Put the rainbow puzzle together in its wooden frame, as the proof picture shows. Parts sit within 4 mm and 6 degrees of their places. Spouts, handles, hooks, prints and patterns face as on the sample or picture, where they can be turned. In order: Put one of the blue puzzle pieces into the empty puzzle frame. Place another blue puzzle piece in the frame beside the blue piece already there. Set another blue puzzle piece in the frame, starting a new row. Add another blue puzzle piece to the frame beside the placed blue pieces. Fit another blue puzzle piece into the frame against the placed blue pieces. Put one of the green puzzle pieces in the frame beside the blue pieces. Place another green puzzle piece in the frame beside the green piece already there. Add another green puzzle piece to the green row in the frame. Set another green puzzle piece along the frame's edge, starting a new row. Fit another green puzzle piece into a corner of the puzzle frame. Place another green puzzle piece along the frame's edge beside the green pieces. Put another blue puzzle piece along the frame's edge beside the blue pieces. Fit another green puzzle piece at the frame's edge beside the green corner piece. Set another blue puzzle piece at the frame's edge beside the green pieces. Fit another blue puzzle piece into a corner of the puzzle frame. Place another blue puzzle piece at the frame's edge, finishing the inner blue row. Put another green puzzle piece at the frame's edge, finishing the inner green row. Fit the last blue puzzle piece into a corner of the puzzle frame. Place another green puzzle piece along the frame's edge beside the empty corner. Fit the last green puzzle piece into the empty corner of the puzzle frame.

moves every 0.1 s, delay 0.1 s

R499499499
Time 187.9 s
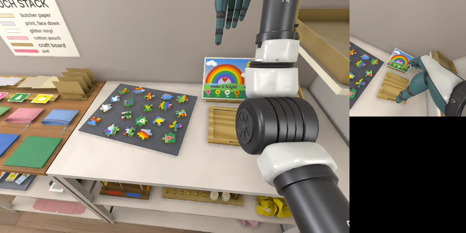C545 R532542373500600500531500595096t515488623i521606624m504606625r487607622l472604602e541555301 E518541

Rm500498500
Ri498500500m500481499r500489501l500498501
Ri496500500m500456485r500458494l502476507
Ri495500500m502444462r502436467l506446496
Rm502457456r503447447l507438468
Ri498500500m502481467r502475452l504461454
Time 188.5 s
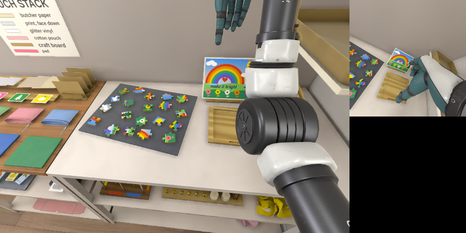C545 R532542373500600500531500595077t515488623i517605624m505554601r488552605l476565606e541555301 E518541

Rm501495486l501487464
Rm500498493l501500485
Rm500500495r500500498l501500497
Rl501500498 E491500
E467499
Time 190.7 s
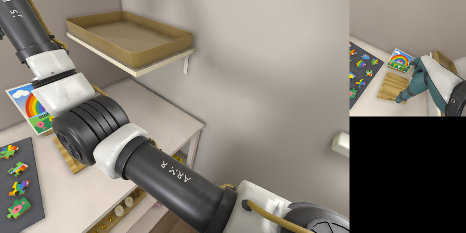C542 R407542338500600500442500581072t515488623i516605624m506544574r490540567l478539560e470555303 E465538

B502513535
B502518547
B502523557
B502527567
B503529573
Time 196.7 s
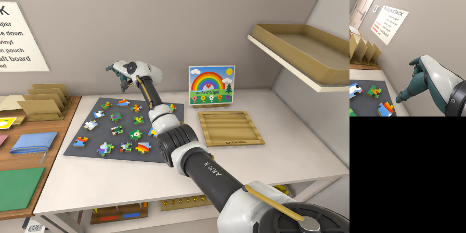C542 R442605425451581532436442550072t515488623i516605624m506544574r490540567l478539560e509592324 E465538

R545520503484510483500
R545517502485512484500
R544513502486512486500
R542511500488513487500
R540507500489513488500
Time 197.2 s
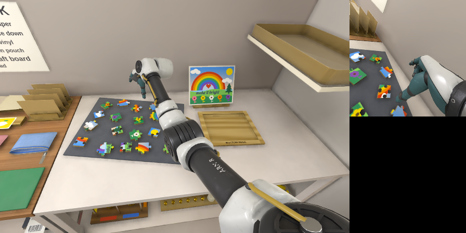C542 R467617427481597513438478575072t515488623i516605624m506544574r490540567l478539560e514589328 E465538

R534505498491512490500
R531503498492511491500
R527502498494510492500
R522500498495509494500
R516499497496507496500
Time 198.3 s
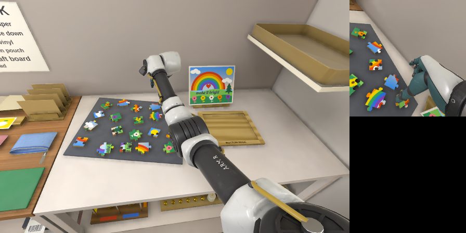C542 R486619426500600500455500589072t515488623i516605624m506544574r490540567l478539560e516588329 E465538

hold
hold
R500497497
R500496497
R500496497
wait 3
R500507497500500499500t500508501i499493501
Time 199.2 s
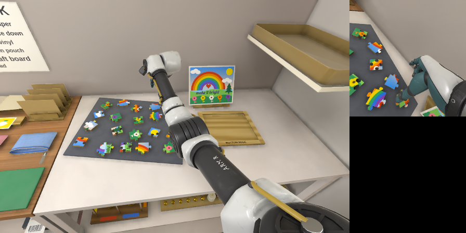C542 R486619425500600500455500589072t515488623i516605624m506544574r490540567l478539560e517588329 E465538

R500517496t500512501i499489501
R500529495t500512501i500488501
R501534496t500511498i500487493
R501531496t500511492i500487487
R500523497t501513483i501488483
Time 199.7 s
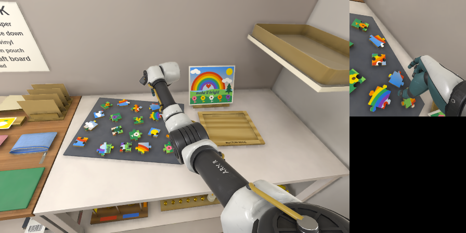C542 R486631424501600499455501589047t515503624i515587622m506544574r490540567l478539560e517592327 E465538

R500511497t501512492i500496500r500500499l501500499
Rt500512496i501491499m500500498r500500497l501500497
Rt499502495i500499496m500499500r500501500l500500499
R500497499t499504497i501493494m500500499r500501499l500500499
Rt500511496i501489495m500500497r500501498l500501498
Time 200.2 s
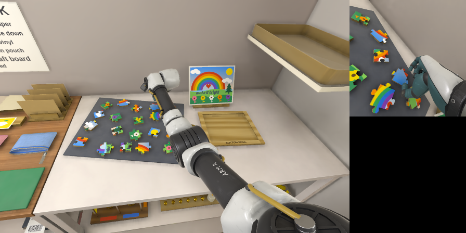C542 R486636424500600500455501589026t516519609i516576609m506543573r490540565l478539559e518595326 E465538

Rt500497501i500501500m500500501r500500501l500500501
R500499498t500494497i499506498
R500501498t500491498i499510499r500500502l500500502
R499503498501500500500
R499504499
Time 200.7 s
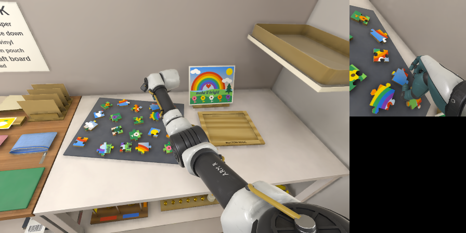C542 R486637424500600500455500589029t516516607i516578608m506543574r490540566l478539560e518595326 E465538

R500505498l501500500
R500504499
R500504498
R500504499
R500504498
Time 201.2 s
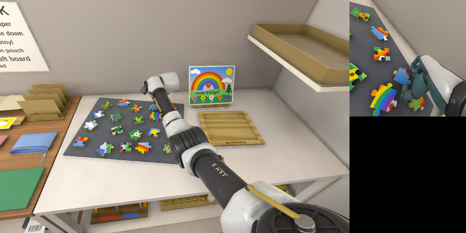C542 R486640424500600500455500589030t516516607i516579608m506543574r490540566l479539559e517595325 E465538

R500503498
R500502498
R500502498
R500501498
R500500498
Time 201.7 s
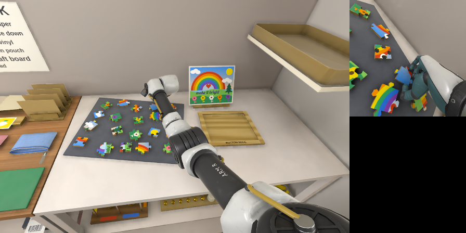C542 R486642424500600500455500589030t516516607i516579608m506543574r490540566l479539559e517595325 E465538

R500500498
R500500499
R500500499
R500500498
R500501498
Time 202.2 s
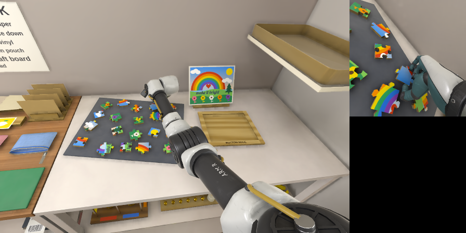C542 R486643424500600500455500589030t516516607i516579608m506543574r490540566l479539559e517595326 E465538

R500498498
hold
hold
hold
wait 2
Rt501500500i500499500
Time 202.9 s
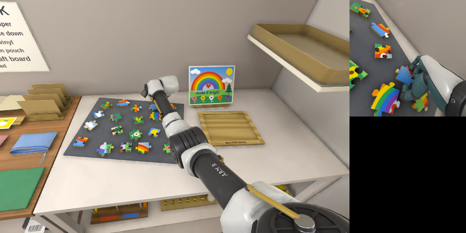C542 R486643424500600500455500589030t516516607i516579608m506543574r490540566l479539559e517595325 E465538

R500497498t502511499i502488500
R500496498
Rt501511499i501489500
Rt500501499i500498498
Rt500505498i501494496m500500497r500500498l500500498
Rt500510496i502489494r500500497
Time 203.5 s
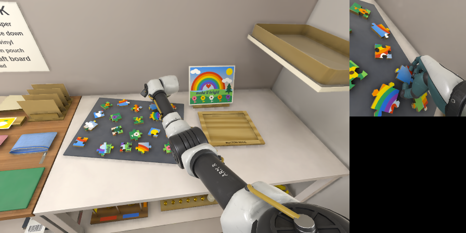C542 R486643424500600500455500589023t517520608i516573609m506543574r490540566l479539559e517595325 E465538

Rt501512497m500500497l501500497
Rt501513496i502488496m500500497r500500497
Rm500500497r500500497l501501498
Rm500500497l500500498
Rm500500497r500500497l500500498
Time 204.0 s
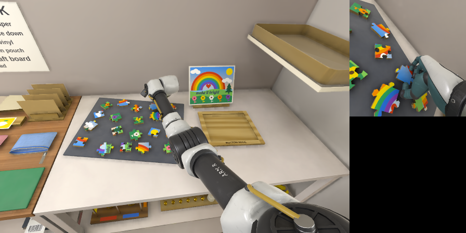C542 R486643424500600500455500589023t517520606i517573608m506544569r490540562l479540556e517595325 E465538

R500495498
R500492498m500500497r500501497l500501498
R501486498500502500500
R502480496500506500500m501500497r500501498l500501498
R503478493500512500500
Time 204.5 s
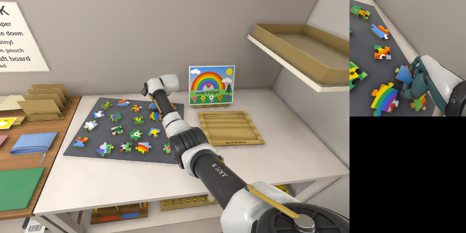C542 R486641424500600500455500590023t517520606i517573608m506544565r490541558l479540553e517595325 E465538

R503482490500519500500m500501498r500501498l500501498
R504487488500525500500
R505491486500529500500
R506493485500531500500
R506495485500532500500
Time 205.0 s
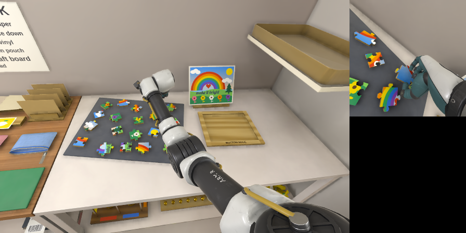C542 R488633420500600500487500599023t517520606i517573608m506545563r490542556l478542551e516601321 E465538

R506496485500532500500
R505498485500531500500
R506499485500531499500
R505499486500531499500
R506500487499530500500
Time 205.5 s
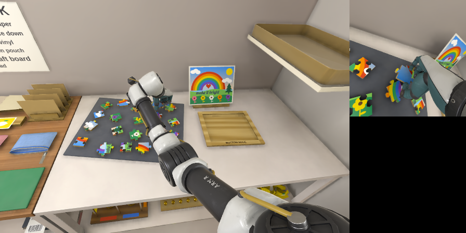C542 R491633413500600501540500591023t517520606i517573608m506545563r490542556l478542551e510603317 E465538

R505500488500527500500
R505501489500522500500
R503502491500517500500
R502502494500511500500
hold
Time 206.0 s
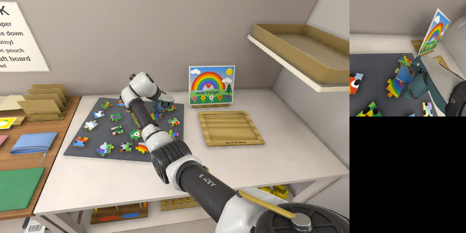C542 R494634408500600500576500565023t517520606i517573608m506545563r490542556l478542551e505599317 E465538

hold
hold
B500499501
B504491508
B509477520
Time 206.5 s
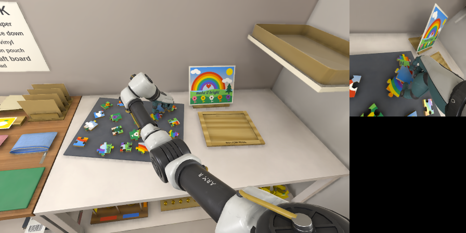C542 R494634408500600501577500563023t517520606i517573608m506545563r490542556l478542551e506599319 E465538

B514465530
B515462531
B513470525
B506485513
hold
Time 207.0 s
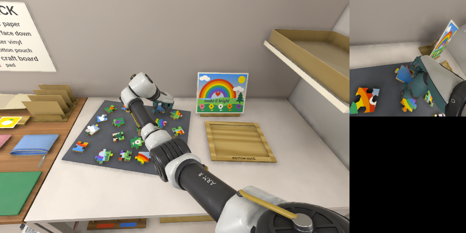C542 R494636407500600500577501563023t517520606i517573608m506545563r490542556l478542551e503598315 E465538

hold
hold
hold
hold
hold
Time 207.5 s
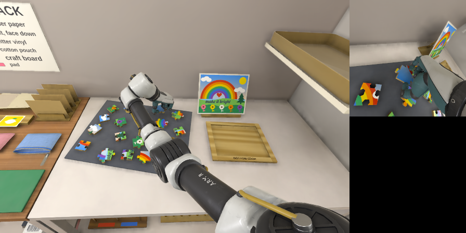C542 R494635408500600500577500563023t517520606i517573608m506545563r490542556l478542551e505599318 E465538

hold
hold
hold
hold
R500505499
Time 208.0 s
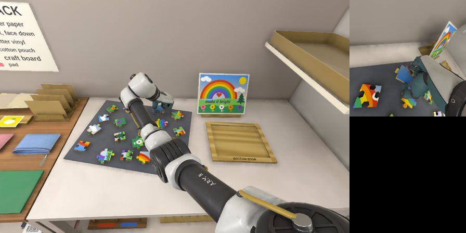C542 R494634408500600500577500563023t517520606i517573608m506545563r490542556l478542551e505599318 E465538

R500511500
R500510499
R500503499
hold
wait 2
R500502499
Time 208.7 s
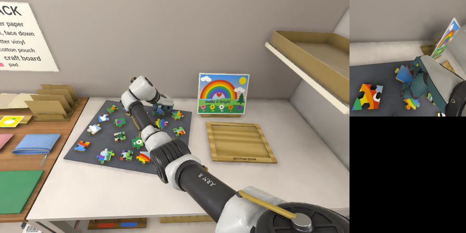C542 R494638408500600500577500563023t517520606i517573608m506545563r490542556l478542551e505599317 E465538

R500507499
R500508498
R500506498
hold
hold
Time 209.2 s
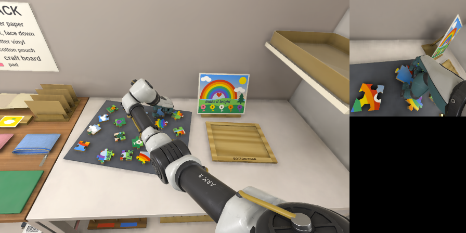C542 R494642408500600500577500563023t517520606i517573608m506545563r490542556l478542551e505600317 E465538

R500498499500500500500
hold
hold
Rt500506499i501493498
R500497498t499500500i500499500
Rt500498500i500502500
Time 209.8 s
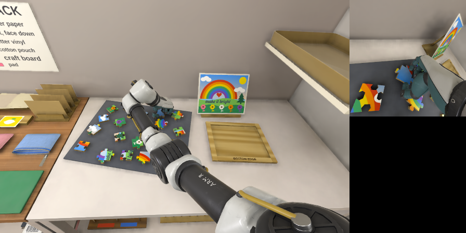C542 R494642408500600500577500563024t517520607i517573608m506545563r490542556l478542551e505600317 E465538

Rt499496500i500504500
hold
Rt500498500
Ri499501500m500499505r500499502l500499501
Ri499500500m500500506r500499506l501498505
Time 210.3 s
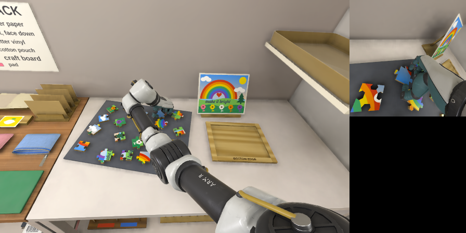C542 R494642408500600500577500563029t516516607i517577608m506545563r490542556l478542551e505600317 E465538

Rm500501507r500499505l500499504
Rm500500506l500499503
Rm500499505r500500502l501498503
R500497499t500499500i500501500m500499504l501498503
R500492499r500500502
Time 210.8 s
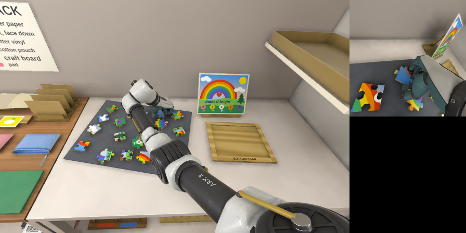C542 R494642408500600500577500563029t516516607i516577608m506544573r490541562l479539556e505600317 E465538

R500487499500499500500r500500502
R500485499500493500500l500501501
R500486500500486500500r500500502
R501489500500479500500l500501501
R500490501500475500500r500500502l500500501
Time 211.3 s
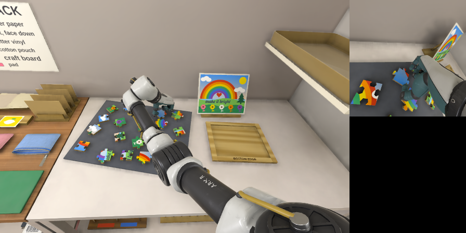C542 R494636409500600500566500575030t516516607i516578608m506544574r491541565l479539559e508603316 E465538

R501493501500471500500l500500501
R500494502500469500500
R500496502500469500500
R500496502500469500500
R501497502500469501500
